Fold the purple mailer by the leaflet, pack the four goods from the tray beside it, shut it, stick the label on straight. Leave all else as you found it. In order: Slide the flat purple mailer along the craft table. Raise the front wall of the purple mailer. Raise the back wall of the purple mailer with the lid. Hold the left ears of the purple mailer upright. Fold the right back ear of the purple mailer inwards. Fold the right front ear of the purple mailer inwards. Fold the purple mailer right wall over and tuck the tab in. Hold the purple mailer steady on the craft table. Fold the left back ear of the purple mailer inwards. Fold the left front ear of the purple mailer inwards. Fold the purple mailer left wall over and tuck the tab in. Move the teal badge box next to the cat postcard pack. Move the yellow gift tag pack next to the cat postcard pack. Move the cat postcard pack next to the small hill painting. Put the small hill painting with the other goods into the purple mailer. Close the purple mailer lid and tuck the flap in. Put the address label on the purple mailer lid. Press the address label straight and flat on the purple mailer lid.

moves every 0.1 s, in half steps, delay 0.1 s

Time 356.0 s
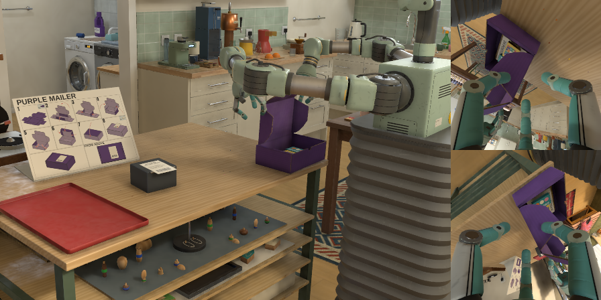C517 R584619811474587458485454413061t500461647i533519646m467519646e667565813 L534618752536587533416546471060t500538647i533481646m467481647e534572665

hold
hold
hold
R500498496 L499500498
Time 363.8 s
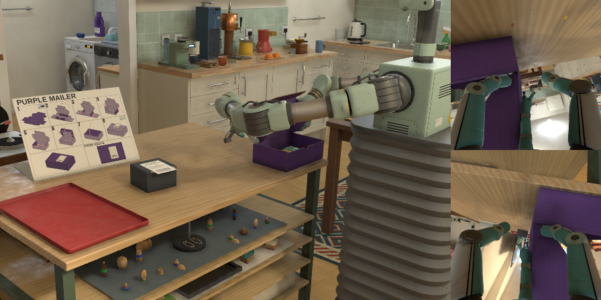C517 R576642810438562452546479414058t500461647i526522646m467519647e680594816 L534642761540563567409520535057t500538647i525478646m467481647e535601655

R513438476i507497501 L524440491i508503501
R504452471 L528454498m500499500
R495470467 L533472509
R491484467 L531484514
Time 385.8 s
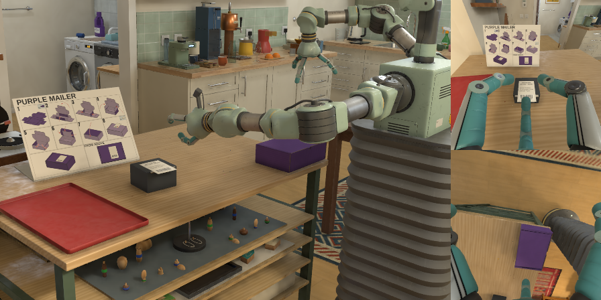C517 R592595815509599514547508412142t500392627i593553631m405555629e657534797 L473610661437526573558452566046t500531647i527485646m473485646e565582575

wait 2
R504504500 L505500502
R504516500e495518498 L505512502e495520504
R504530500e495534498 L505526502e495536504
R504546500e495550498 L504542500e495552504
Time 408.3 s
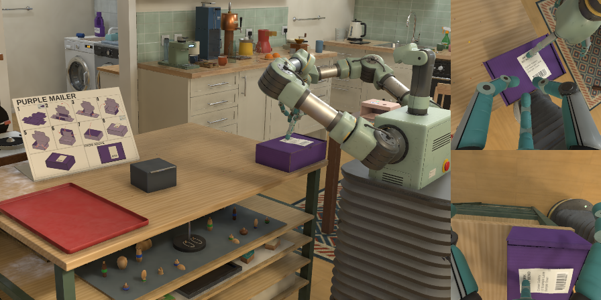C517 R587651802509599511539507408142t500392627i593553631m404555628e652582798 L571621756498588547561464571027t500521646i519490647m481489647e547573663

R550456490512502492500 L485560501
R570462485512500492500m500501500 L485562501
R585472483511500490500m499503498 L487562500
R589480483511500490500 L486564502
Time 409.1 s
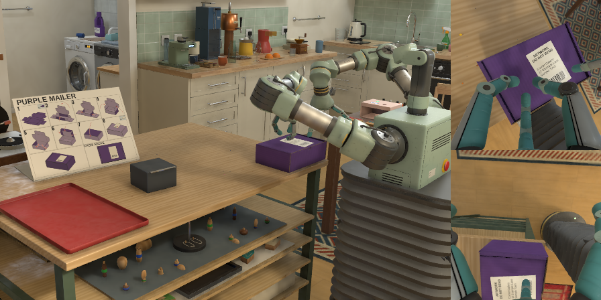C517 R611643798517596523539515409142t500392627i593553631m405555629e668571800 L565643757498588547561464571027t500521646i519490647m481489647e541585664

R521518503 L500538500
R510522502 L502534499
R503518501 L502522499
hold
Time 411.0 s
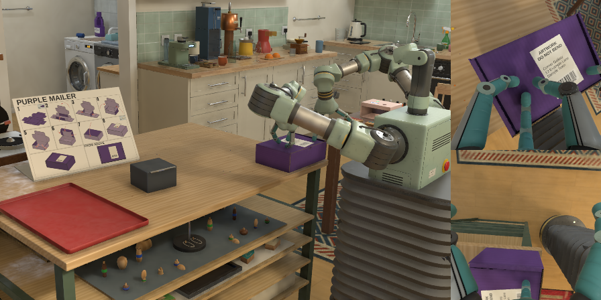C517 R613647800518595524539515409142t500392627i593553631m404556628e669573801 L565648757498588547561464571026t500522646i519490647m483490646e540588665

L503478501473498504500t500524500i521488500m464477499
L503470501468498506500t500520500i519489500m461476497
L503470507466498507500m467479495
L501472515466498507500m478487495
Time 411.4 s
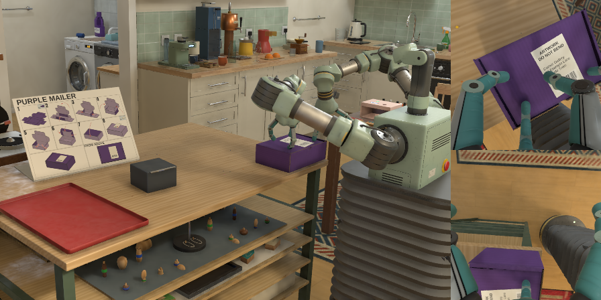C517 R613647800518595524539515409142t500392627i593553631m404556628e669573801 L565645757495594533561476576085t500547647i540477647m449470645e545581673

Rm500499500 L500478524468498506500m505504501
L500484529468498506500m516510504
L499490531468498506500m517511504
L500494533468498506500m511507502
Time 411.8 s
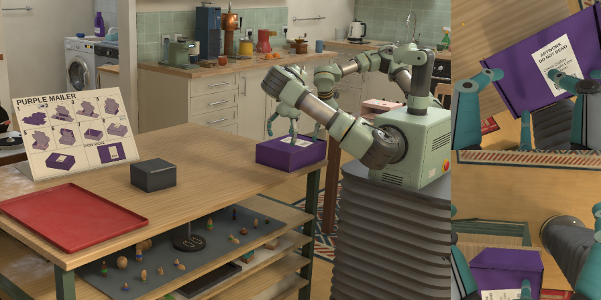C517 R613647800518595524539515409142t500392627i593553631m405555629e669573801 L564643760492598517560491579092t500550647i543475647m446468645e551577682

L498496534468498506500
L497498532468498506500
Rm499501499 L497498532468498506500
L497500532468498506500
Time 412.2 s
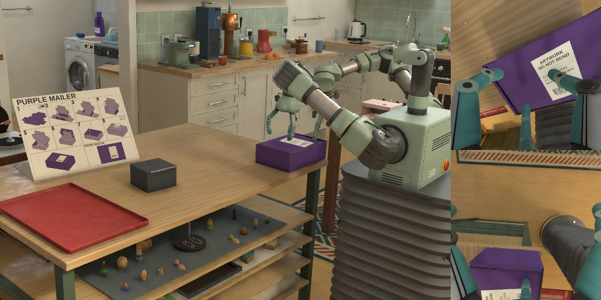C517 R613647800518595524539515409142t500392627i593553631m405554629e669573801 L563642766488599495559511580084t500550647i544475647m456475647e565576701

Rm499501499 L501504526474498506500
L502510514
L502516504493500503500
L498522496
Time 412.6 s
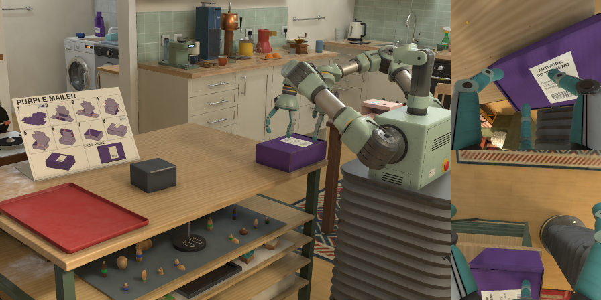C517 R613647800518595524539515409142t500392627i593553631m404555628e669573801 L563643770486597482558523578084t500550647i544475647m457475647e573579710

L498524496
L500524496
L501518497
hold
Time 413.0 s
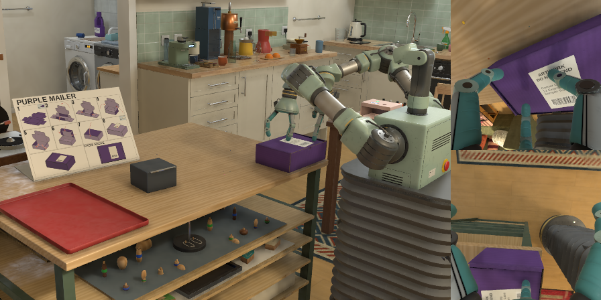C517 R613647800518595524539515409142t500392627i593553631m404556628e669573801 L563647770485597481558524578083t500549646i544475647m457475647e573581711

Lt500503501
hold
Lt500504501
Lt500505501
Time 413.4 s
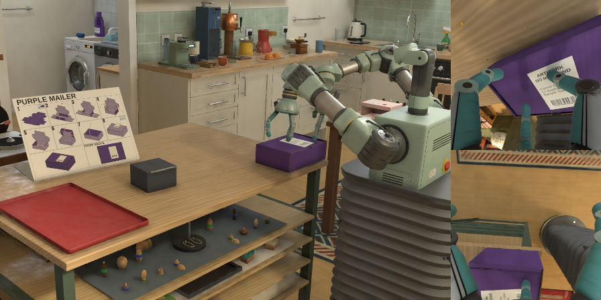C517 R613647800518595524539515409142t500392627i593553631m404556628e669573801 L563647771486597482558523578082t500547646i544475647m457475647e572581711

R500498496
R500496491494508505500m501499501 Lt500506502
R499496483485514511500
R492504477478512519500 Lt500507502
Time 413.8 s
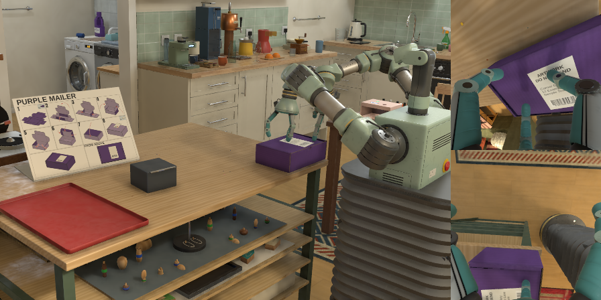C517 R613647799517596522537514408142t500392627i593553631m404555628e669573801 L563647771486597483558522578083t500548646i544475647m457475647e572581711

R485516474476508520500 L500514496t500507501
R480526472474502521500
R478528473476500520500 Lt500508501
R484526479483500515500
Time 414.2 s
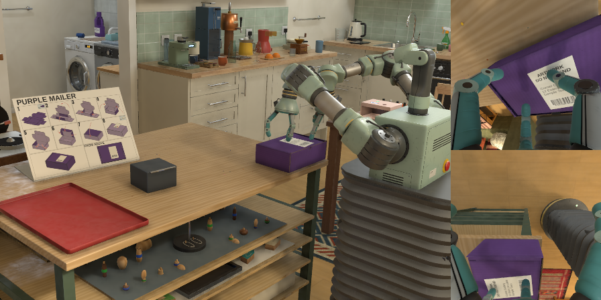C517 R610650794506600506532504405142t500392627i593553631m405555629e674581807 L563647771486598483558522578083t500548647i544475647m457475647e572581710

R490522489 Lt500509501
R496518495 Lt500509500
R498516496 Lt500510500
R496510495
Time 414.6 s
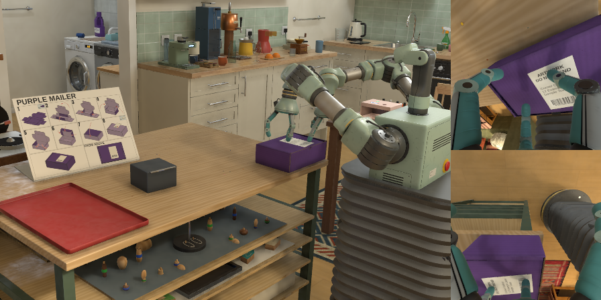C517 R609654792502600502532502405142t500392627i593553631m405555629e675584809 L563647770486598483558522578083t500548646i544475647m457475647e572581710

R494504492 Lt500510501
R490500489 Lt500510501
R490500487m499501499
Lt500511501
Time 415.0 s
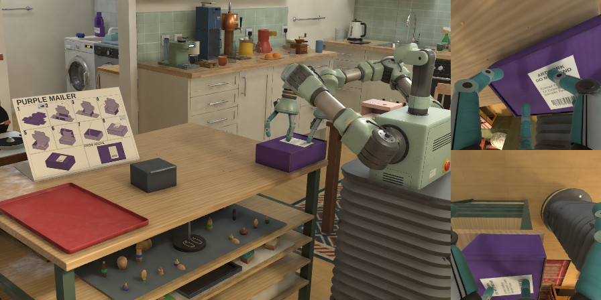C517 R608654791502600502532501405142t500392627i593553631m405555629e674585809 L563647770486598483558522578083t500549646i544475647m457475647e572581710

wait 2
Lt500511501
hold
Lt500512501
Rm501500501
hold
R498500496
Rm501499501
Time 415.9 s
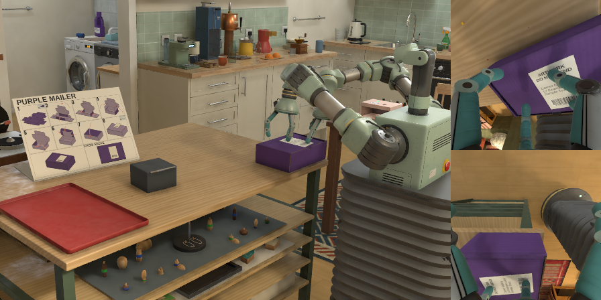C517 R607654791502600502532501405142t500392627i593553631m404556628e673585809 L563647770486598483558522578084t500549647i544475647m457475647e572581710

hold
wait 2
R497506499
R496512497
R496512495 Lt500511500
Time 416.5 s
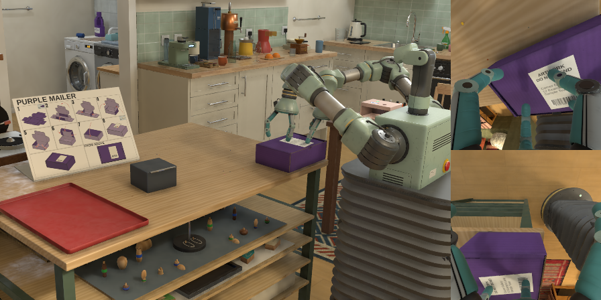C517 R607655790502600502532501405142t500392627i593553631m404555628e673585809 L563647770486598483558522578084t500549647i544475647m457475647e572581710

R494510492m501499501
R490508489
R489506485
R489506485m501499501
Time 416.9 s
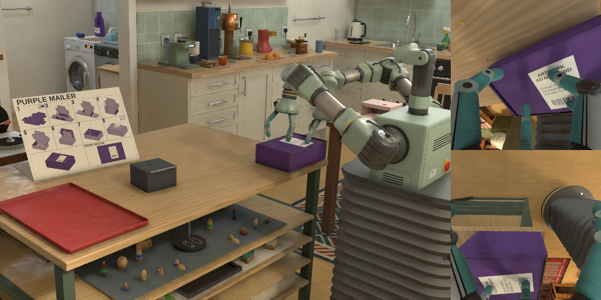C517 R606655790500600501532501405142t500392627i593553631m404555628e673586809 L563647770486597483558522578083t500549646i544475647m457475647e572581710

R489506485
hold
Lt500511501
hold
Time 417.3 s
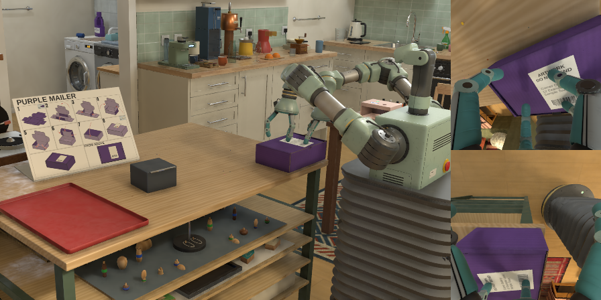C517 R605655788500600500532500405142t500392627i593553631m405555629e671586809 L563647770486597483558522578084t500549646i544475647m457475647e572581710

hold
L499492489
R499504498 L496476478
L491472458
L485478439t500499500
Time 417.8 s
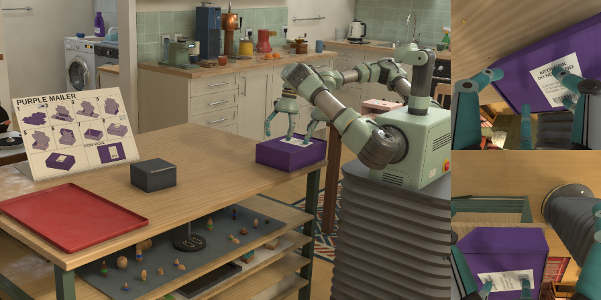C517 R604656788500600500532500405142t500392627i593553631m405556629e671586808 L563645769486597481558524578090t500559647i544475647m457475647e572580710

R502502495 L481488427t500492500
Rm500498501 L481496427t500492500
R501502497 L483500435t500494500
R502502499 L484502443
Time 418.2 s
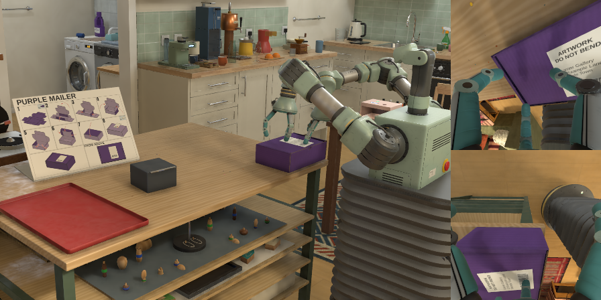C517 R605655788500600500532500405142t500392627i593553631m404555628e671586808 L559644757485597481558524578085t500551647i544475647m457475647e564574698

L488508455
L491518467
R502500499 L494526478
R498500501 L499528487
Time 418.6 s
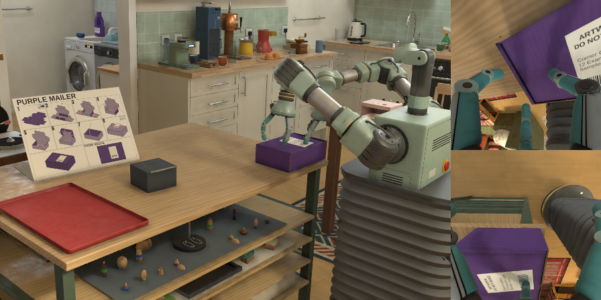C517 R605655788501600501532501405142t500392627i593553631m404556628e671585808 L558646751485597481558524578084t500550647i544475647m457475647e560574693

R482500513 L499520494
R460500528m502498502
R444500540
R435498546 Lt500502500
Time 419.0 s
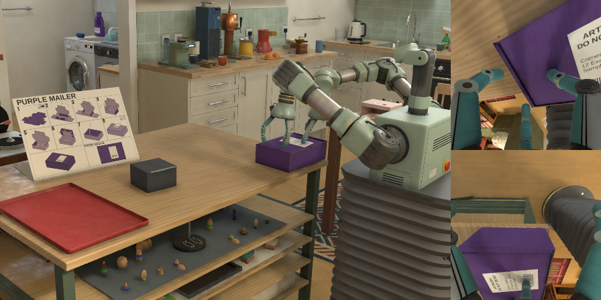C517 R600655792501600501533501405142t500392627i593553631m404556628e667586807 L558647751485597483558522578083t500549646i544475647m457475647e559575692

R436500548m501497502
R441500549
R469500552 Lt500502501
R501500550 Lt500503501
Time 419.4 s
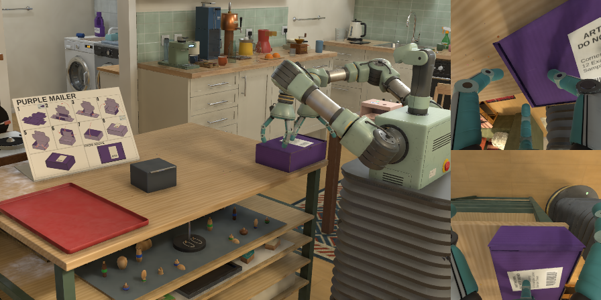C517 R591655798501600501533500405142t500392627i593553631m404556628e661587805 L558647751486598483558522578084t500549646i544475647m457475647e559575692

R534502526
R554502497m502497503 L500512496
R563504470m503497503
R566504456 Lt500503502
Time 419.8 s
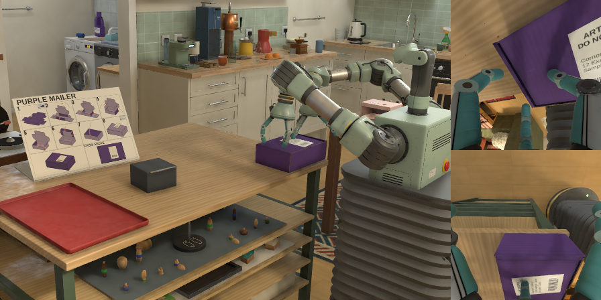C517 R598655801501600501532501405142t500392627i593553631m402554627e666587807 L558647751486598483558522578083t500549646i544475647m457475647e559575692

R563504451m505499504 Lt500504502
R559504446e533488504
R532504441
R502504437m505501503 Lt500505501
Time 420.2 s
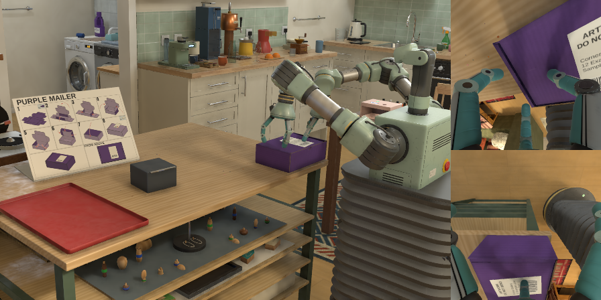C517 R606655795500600501531501405142t500392627i593553631m403552628e673586809 L558647751486598483558522578083t500549647i544475647m457475647e558575692

R471504438m505502503
R453502447m505502502
R442502476 Lt500506501
R437502507
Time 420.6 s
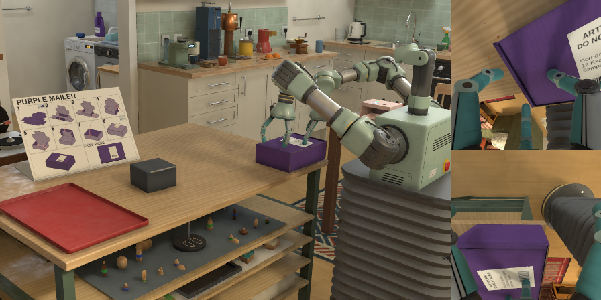C517 R601655785500600501532501405142t500392627i593553631m408556630e666584806 L558647751486598483558522578083t500549647i544475647m457475647e558575692

R436502532
R434502544m498499499
R433502547m498499499 Lt500506500
R437502545m497499499
